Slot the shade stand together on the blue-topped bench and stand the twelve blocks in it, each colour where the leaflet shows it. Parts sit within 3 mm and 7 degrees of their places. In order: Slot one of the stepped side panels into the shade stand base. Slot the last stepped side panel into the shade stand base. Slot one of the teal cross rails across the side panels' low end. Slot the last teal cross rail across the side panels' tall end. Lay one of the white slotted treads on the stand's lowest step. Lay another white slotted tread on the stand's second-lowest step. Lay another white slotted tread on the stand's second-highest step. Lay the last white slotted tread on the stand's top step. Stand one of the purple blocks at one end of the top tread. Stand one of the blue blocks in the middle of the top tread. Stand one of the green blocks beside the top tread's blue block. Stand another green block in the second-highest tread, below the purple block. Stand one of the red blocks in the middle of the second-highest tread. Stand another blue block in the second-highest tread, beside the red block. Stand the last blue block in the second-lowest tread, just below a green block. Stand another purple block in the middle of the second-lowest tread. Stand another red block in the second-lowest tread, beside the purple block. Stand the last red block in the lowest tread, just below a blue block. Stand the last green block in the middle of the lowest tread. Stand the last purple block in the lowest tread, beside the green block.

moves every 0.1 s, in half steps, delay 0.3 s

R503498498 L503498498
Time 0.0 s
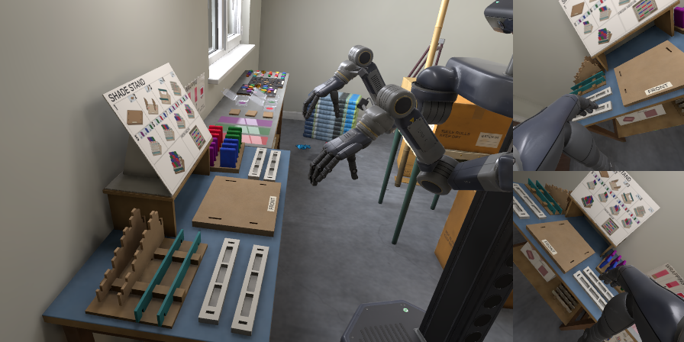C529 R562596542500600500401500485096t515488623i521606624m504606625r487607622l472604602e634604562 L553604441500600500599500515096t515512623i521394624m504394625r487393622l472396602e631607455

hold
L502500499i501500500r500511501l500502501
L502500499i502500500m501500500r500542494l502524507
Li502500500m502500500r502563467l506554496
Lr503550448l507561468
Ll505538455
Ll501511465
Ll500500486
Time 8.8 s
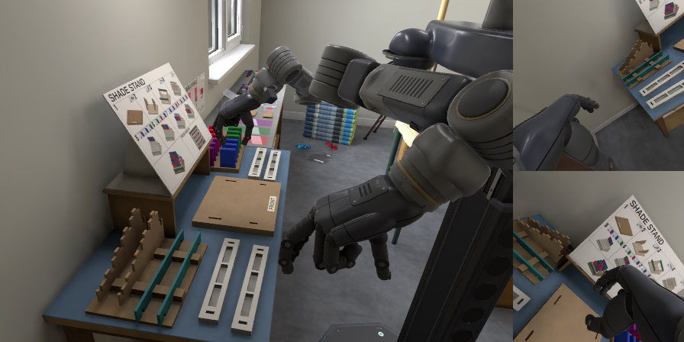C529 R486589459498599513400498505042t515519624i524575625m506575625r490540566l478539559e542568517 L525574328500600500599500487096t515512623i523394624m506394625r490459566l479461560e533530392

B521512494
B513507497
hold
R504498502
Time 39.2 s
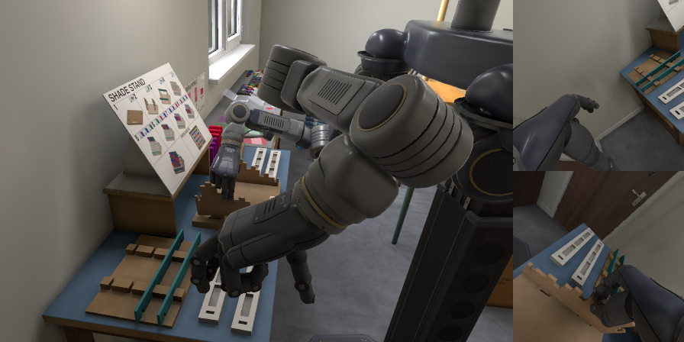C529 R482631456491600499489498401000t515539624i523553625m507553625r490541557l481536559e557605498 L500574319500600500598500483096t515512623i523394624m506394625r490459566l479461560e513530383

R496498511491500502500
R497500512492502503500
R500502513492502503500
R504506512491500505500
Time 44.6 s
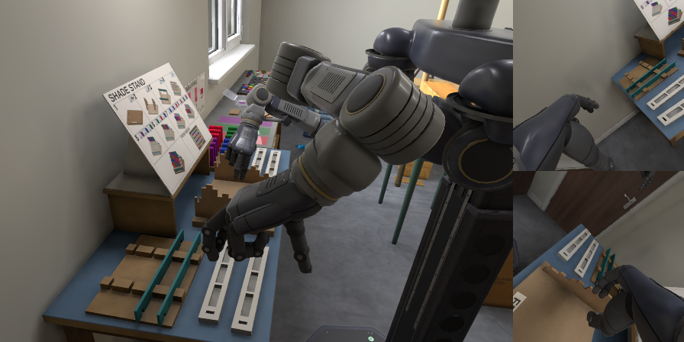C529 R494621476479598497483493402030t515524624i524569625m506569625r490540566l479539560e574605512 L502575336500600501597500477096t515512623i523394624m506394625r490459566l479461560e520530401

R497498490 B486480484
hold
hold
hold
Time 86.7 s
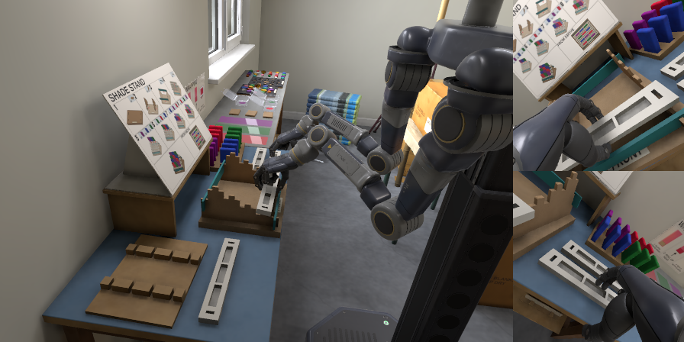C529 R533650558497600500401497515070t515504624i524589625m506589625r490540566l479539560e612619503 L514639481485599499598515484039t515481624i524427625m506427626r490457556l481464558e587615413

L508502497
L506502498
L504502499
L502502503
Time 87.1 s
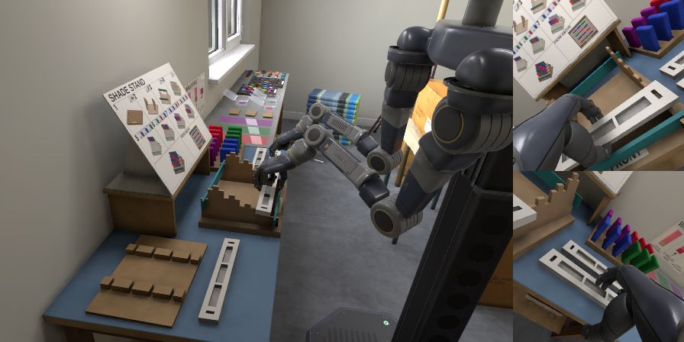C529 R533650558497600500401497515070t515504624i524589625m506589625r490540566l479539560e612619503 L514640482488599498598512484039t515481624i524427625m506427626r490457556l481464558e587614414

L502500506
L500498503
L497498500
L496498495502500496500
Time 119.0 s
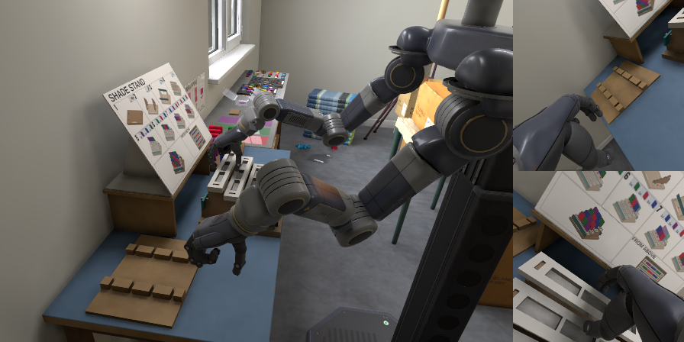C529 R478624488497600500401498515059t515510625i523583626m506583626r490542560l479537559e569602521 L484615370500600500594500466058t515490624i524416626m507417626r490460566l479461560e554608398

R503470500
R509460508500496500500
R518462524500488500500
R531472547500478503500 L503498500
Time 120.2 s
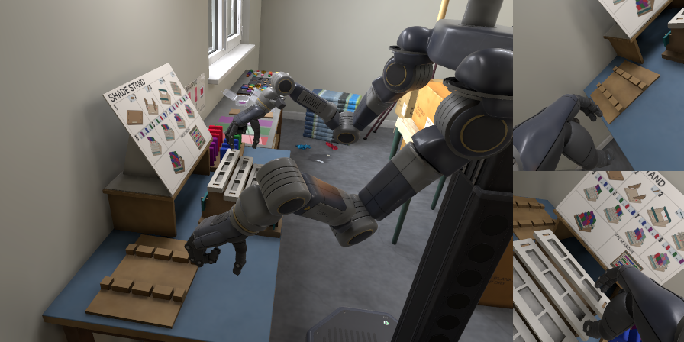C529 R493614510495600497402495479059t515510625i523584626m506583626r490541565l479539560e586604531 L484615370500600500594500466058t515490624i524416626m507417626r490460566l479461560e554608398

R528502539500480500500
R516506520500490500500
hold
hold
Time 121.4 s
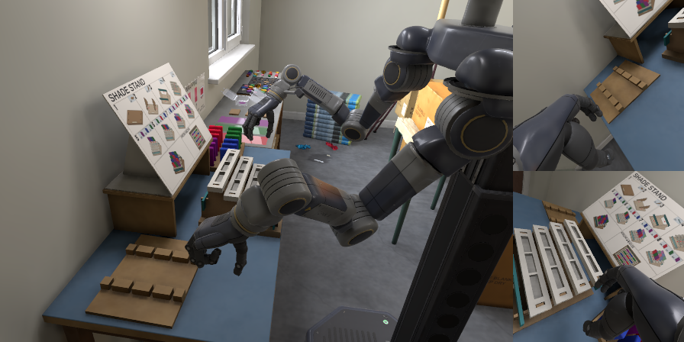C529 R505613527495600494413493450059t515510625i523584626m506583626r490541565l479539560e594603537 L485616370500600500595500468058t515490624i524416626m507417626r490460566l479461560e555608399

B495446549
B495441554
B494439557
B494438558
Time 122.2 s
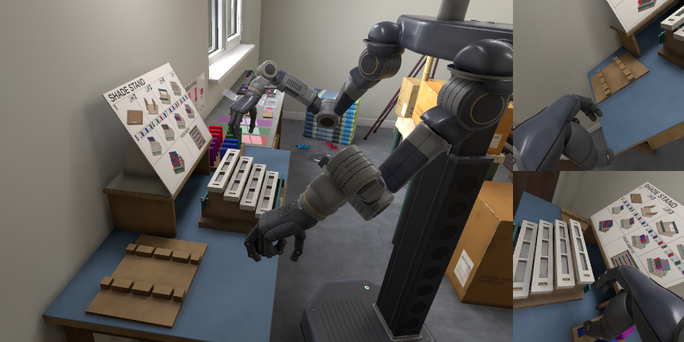C529 R490613536497600493430493429059t515510625i523584626m506583626r490541565l479539560e573603569 L514615379500600500600500495058t515490624i524416626m507417626r490460566l479461560e573608426

B495459538
B496468530
B497477521
B498487512
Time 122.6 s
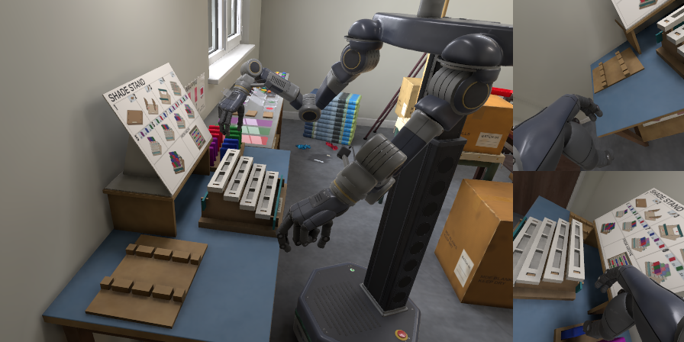C529 R480613539498600492442493419059t515510625i523584626m506583626r490541565l479539560e557603584 L529615388500600500599500511058t515490624i524416626m507417626r490460566l479461560e580608443

hold
hold
hold
hold
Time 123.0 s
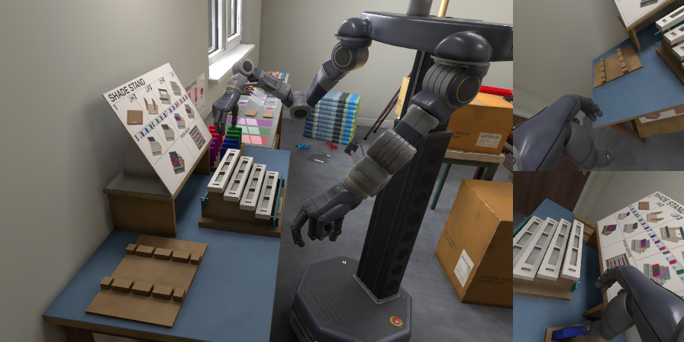C529 R476613539499600492448493415059t515510625i523584626m506583626r490541565l479539560e549603590 L535615392500600500599500517058t515490624i524416626m507417626r490460566l479461560e582608450

hold
hold
hold
hold
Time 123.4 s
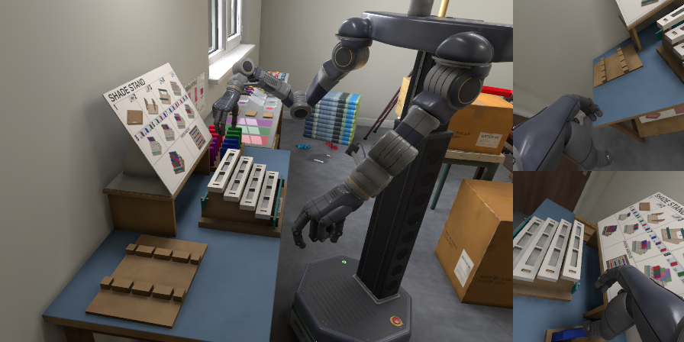C529 R476613539498600493448493415059t515510625i523584626m506583626r490541565l479539560e549603590 L535616391500600500598500518058t515490624i524416626m507417626r490460566l479461560e582608450

R499496511500496500500t500502500i500498500m500496500
R494496528500490500500t500510500i500491500m500495500
R485506555498482501500m500495500
R476522580498474501500t500503500i500495500m500495500
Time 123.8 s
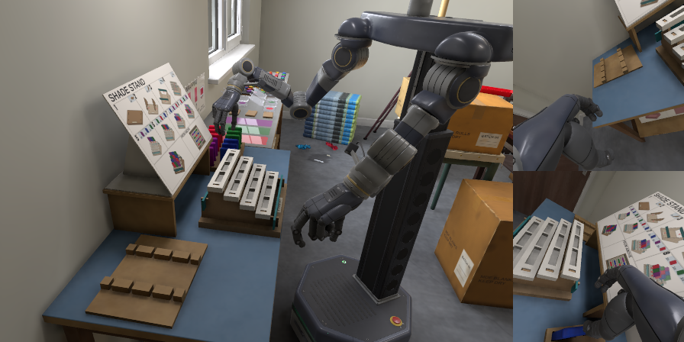C529 R476613539498600492448493415059t515510625i523584626m506583626r490541565l479539560e549603590 L535615391500600500598500517058t515490624i524416626m507417626r490460566l479461560e582608451

R462536585498468501500t500500499m500498500
R451546577498466501500t501506499i500496499m500496499l500500499
R441546551498468501500t500502500i500499500m500499500l500501500
R437544526498472501500t501505499i500496499m500496499
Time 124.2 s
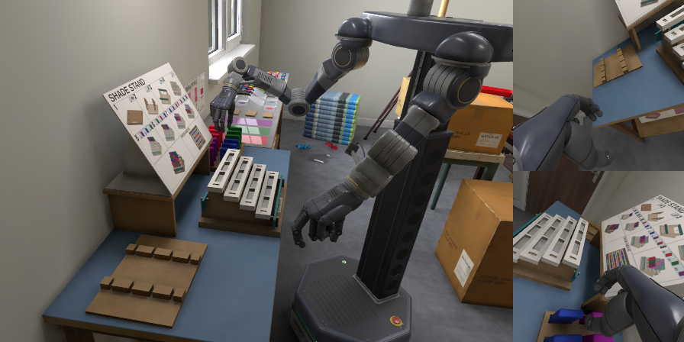C529 R473614548499600492457492410044t515518625i523576626m506578626r490541565l479539560e548599594 L535615391500600500598500517058t515490624i524416626m507417626r490460566l479461560e582608451

R450540504500478503500t500499500i500501500m501500500
R469532489500484503500
R486518488501492502500l500499500
R496506495
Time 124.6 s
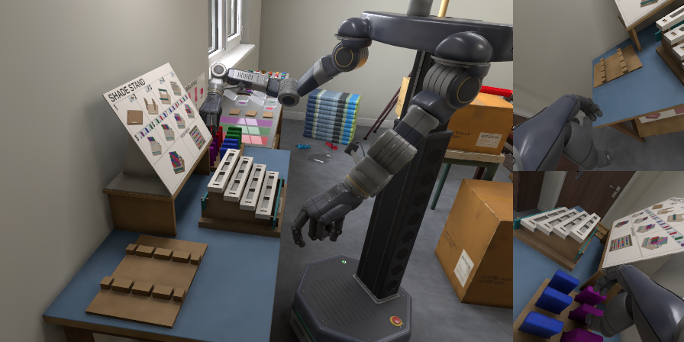C529 R462624562501599490481490402039t515520624i523574625m506574625r490541565l479539559e535589594 L535615391500600500598500517058t515490624i524416626m507417626r490460566l479461560e582608451

Rt500499500
hold
Rt500502500i500498500m500498500
R504510499t500511500i500490500m500490500
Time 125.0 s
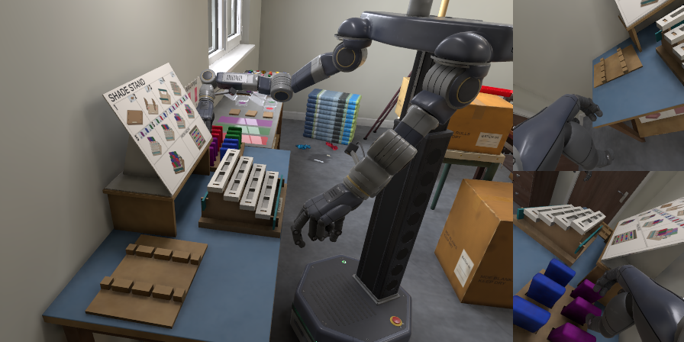C529 R455630561501599490491490401039t515520624i523574625m507574625r490541566l478539560e529584590 L535615391500600500598500517058t515490624i524416626m507417626r490460566l479461560e582608451

R504522499t500511500i500489500m500489500
R502526499t500511500i500488500m500488500
R502524499t500501500i500499500m499499500
R503514500t501514496i499493498m499494497r500500499l501501498
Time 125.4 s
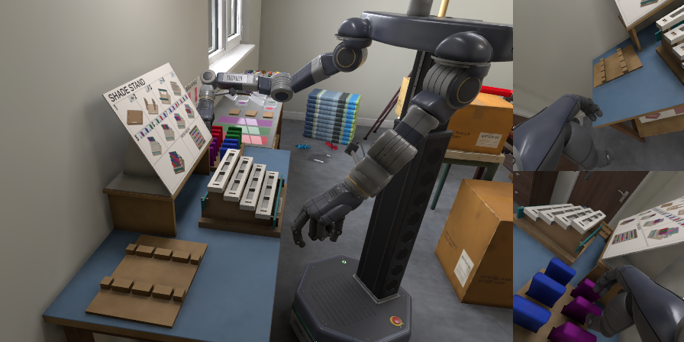C529 R455631561501599490491490401033t515523624i523571625m507571625r490541566l478539560e529585590 L535615391500600500598500517058t515490624i524416626m507417626r490460566l479461560e582608451

R503506500t503529488i498486495m499487494r500500497
Rt505540479i497479491m499479490l501500497
Rt505537480r500500497l500500497
Rt505537480i497479491r500500497
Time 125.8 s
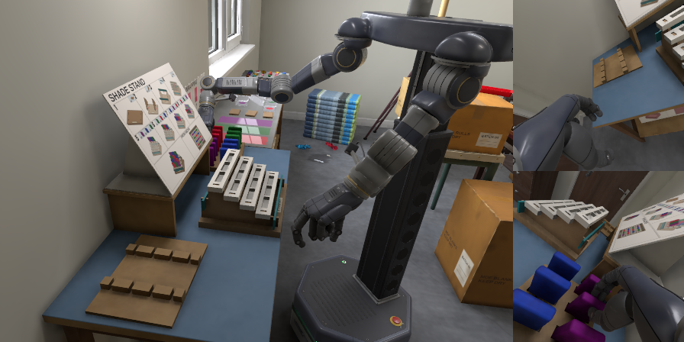C529 R455636561501599490490490401015t515532624i523562625m506562625r490541565l479539559e529586589 L535615391500600500598500517058t515490624i524416626m507417626r490460566l479461560e582608451

R504496499t504535482i497480492m497481491l501501498
R504484499t504533484i497482493m497482492r500500497l501501498
R503470500t503530486i497484494m497484493l500501498
R501450502500504500500t503527488i499486494m497486493r500501497l500500498e504488515
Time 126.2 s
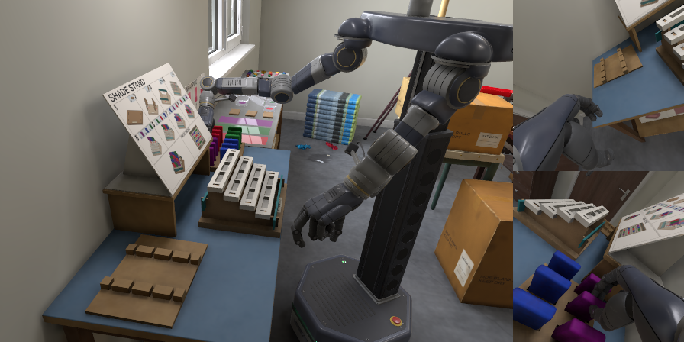C529 R455637561501599490490490401011t516535623i523560625m508561624r490541561l479539556e529586589 L535615391500600500598500517058t515490624i524416626m507417626r490460566l479461560e582608451

R501434502500512500500t502524490i499487495m498487494l500500498e507490522
R504420499500522500500t502522491i499488496m499488495r499501498l500501498
R509414495500532500500i498489496m500489495
R519416488500536500500t502521492r499501499
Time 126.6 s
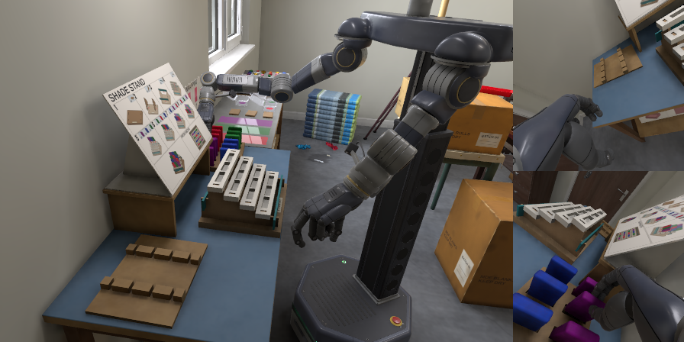C529 R455631561501599490489490401011t516534623i523560625m506560625r491541558l479540553e530585591 L535615391500600500598500517058t515490624i524416626m507417626r490460566l479461560e582608451

R528422481500536500500
R538430468500536500500
R546438454500536500500e529522508
R548448442500536500500
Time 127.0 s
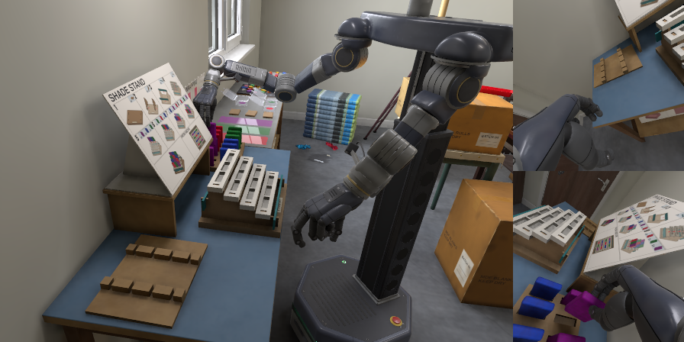C529 R456613560498600491468491406012t516534624i523560625m506561625r490542556l478541551e535587596 L535615391500600500598500517058t515490624i524416626m507417626r490460566l479461560e582608451

R549456433500536500500t502523491r500501499
R546466423500536500500
R538476415500536500500
R528484409499536498500
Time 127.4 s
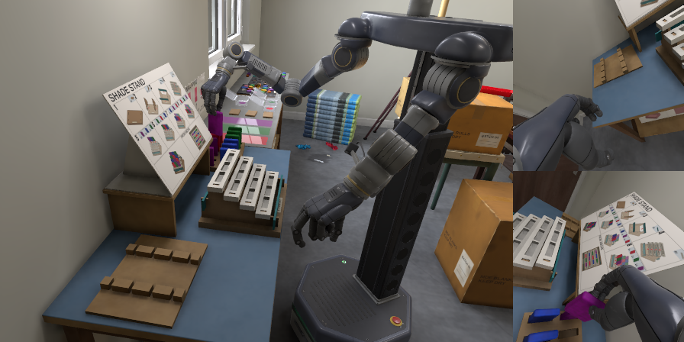C529 R465599551495600492443491418012t516534624i523560625m507560625r490542556l478541551e541592597 L535615391500600500598500517058t515490624i524416626m507417626r490460566l479461560e582608451

R519490407499536498500
R513496403500536500500e458490456
R510498403500536500500e452484449
R508500403500536500500e451482437
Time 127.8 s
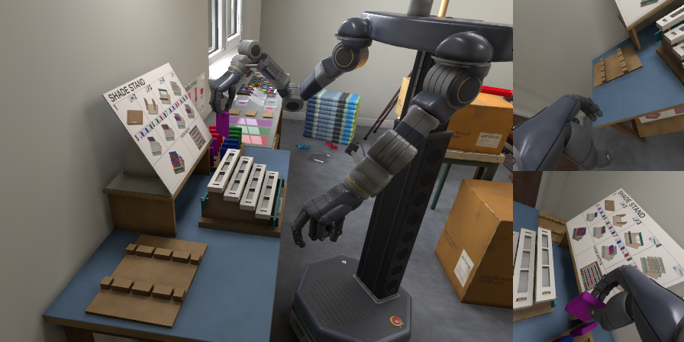C529 R472594533493600493423491437012t516534624i523560625m507560625r490543556l478541551e540595591 L535615391500600500598500517058t515490624i524416626m507417626r490460566l479461560e582608451

R508504403500538500500e451480424
R508506403501538502500e455478416
R509506404501536502500e460476410
R511504407500536500500e466474405
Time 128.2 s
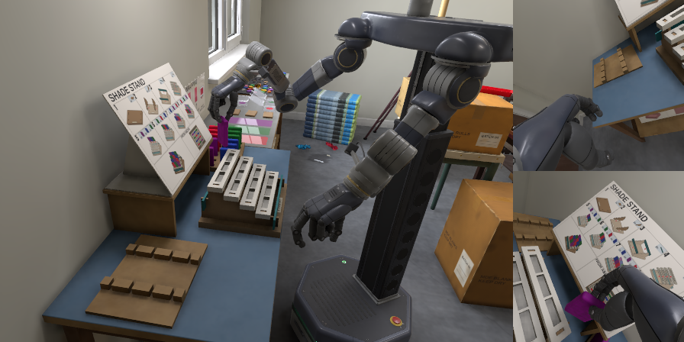C529 R474594512492600496409491460012t516534624i523560625m507560625r490543556l478541551e530593580 L535615391500600500598500517058t515490624i524416626m507417626r490460566l479461560e582608451

R514504408500536500500e475472400
R514506411500536503500e484470398
R512506415500534503500
R507510434500526500500
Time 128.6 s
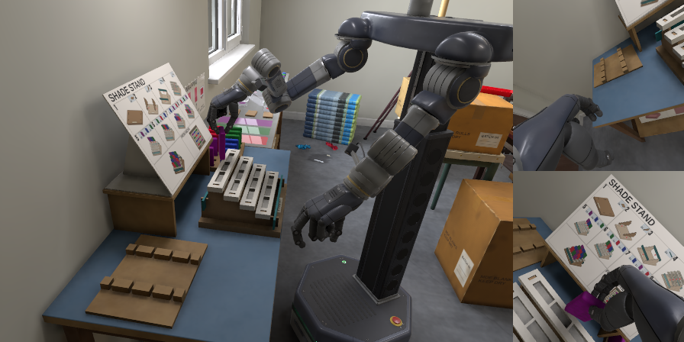C529 R475596491492600499401492487012t516534624i523560625m507560625r490543556l478541551e521588560 L535616391500600500598500517058t515490624i524416626m507417626r490460566l479461560e582608451

R501516459500518500500
R498512484
hold
R500498503
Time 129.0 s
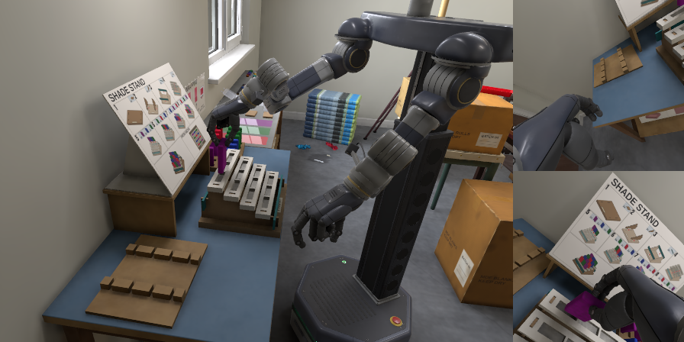C529 R477597472491600502401491511012t516534624i523560625m507560625r490543556l478541551e519582540 L535616391500600500598500517058t515490624i524416626m507417626r490460566l479461560e582608451

hold
hold
R500504503497502500500
R498510504496504498500
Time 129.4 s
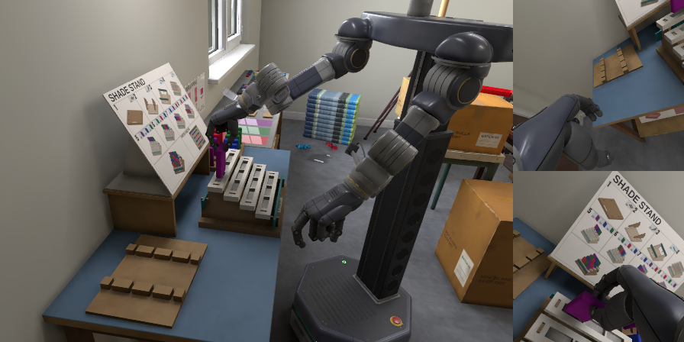C529 R476599470491600502402491515012t516534624i523560625m507560625r490543556l478541551e520581537 L535615391500600500598500517058t515490624i524416626m507417626r490460566l479461560e582608451

R498512504
R500510503
R501510502498500501500
R502510503
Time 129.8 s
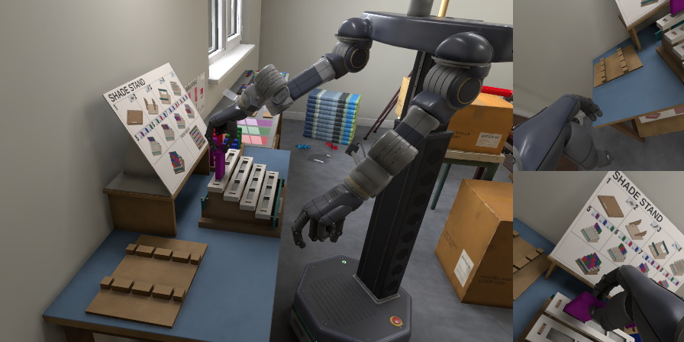C529 R476600470492600500402492517012t516534624i523560625m507560625r490543556l478541551e520582537 L535615391500600500598500517058t515490624i524416626m507417626r490460566l479461560e582608451

R502508503
R501508502
R501506502
hold
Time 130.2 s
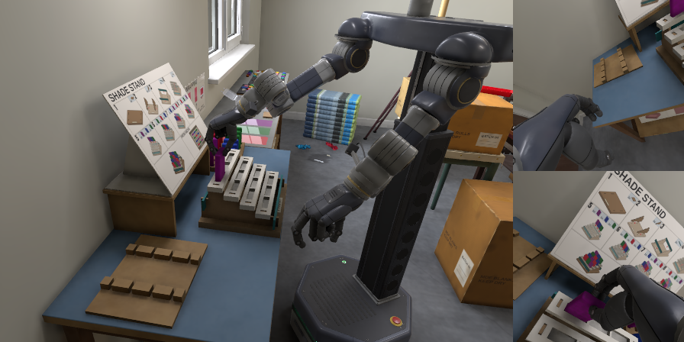C529 R476603470491600500402492517012t516534624i523560625m507560625r490543556l478541551e521584538 L535615391500600500598500517058t515490624i524416626m507417626r490460566l479461560e582608451

hold
Rt501514495i499493498m499493497
Rt500502500i500499500m500499500
Rt500499500i500501500m500501500
Rt500498500i500502500m500503500
Rt500497500i500504500m500504500
Rt500494500i500507500m500506500r500499501l500499501
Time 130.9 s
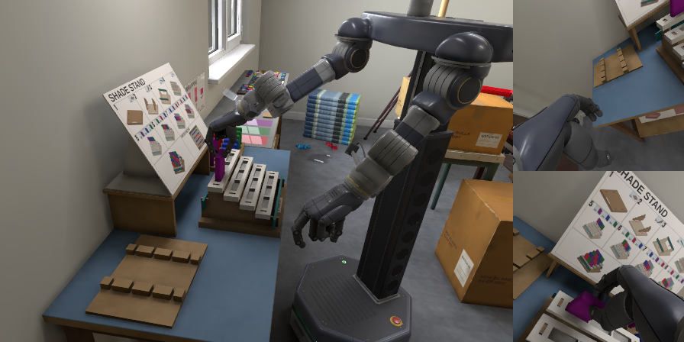C529 R476604470491600500402492517013t516533624i523561625m506561625r490543556l478541551e521584538 L535615391500600500598500517058t515490624i524416626m507417626r490460566l479461560e582608451

Rt500489500i500511500m500511500r500499502l501498503
Rm500509500r500498506l500498505
Rr500499504
Rt500497500l500500502
